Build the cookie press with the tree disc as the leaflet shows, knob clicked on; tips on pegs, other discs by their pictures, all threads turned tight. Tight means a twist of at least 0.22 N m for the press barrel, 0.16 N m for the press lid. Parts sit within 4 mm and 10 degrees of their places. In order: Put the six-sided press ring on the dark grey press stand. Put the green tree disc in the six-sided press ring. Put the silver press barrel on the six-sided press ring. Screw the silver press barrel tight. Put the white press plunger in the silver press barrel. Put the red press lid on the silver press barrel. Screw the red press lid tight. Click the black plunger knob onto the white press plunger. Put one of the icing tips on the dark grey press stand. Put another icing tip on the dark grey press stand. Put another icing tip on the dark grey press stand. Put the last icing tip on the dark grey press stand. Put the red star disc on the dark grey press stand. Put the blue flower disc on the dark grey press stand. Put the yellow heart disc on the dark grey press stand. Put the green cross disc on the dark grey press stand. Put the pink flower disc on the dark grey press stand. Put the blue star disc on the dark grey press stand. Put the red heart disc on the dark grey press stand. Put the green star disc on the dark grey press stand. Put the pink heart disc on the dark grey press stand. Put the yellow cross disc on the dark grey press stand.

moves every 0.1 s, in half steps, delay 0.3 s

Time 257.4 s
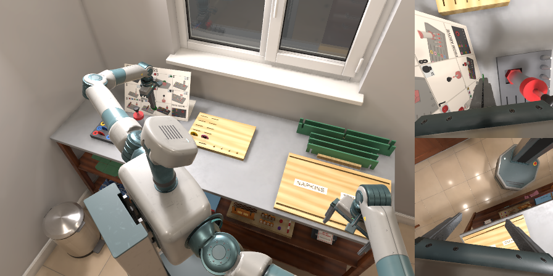C550 R606750347500600500439500580128e596696263 L402805568499600500464500407001e365705497

L388496432
L398496417
L406498412
L422516419500500500500
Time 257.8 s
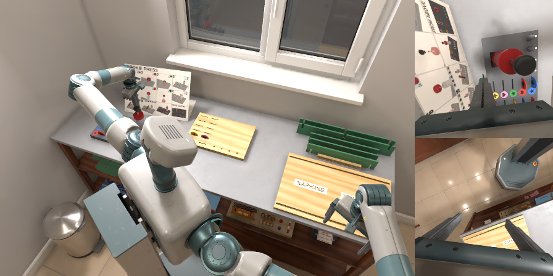C550 R606750347500600500439500580128e596695263 L380804561499600500464500407001e355697487

L437536432e473486463
L462552457e488508485
L481554477
L493538492
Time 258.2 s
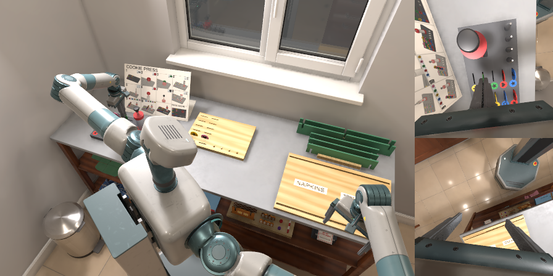C550 R606750346500600500439500580128e596695263 L364806547499600501464500407001e347691477

L499518496
hold
hold
hold
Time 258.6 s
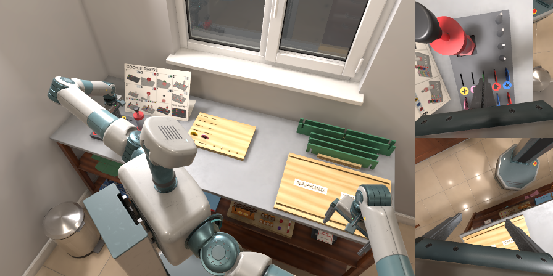C550 R606750347500600500439500580128e596696263 L361814543499600500464500407001e348693478

hold
hold
hold
L499502498
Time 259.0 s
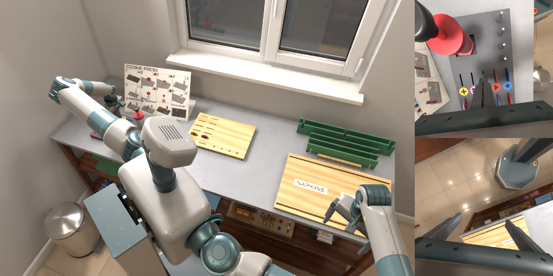C550 R606750347500600500439500579128e596696263 L361815543499600500464500407001e348693478

L501508497503502501500
L501516497
L501524497
L499526498
L499526498
L497516499
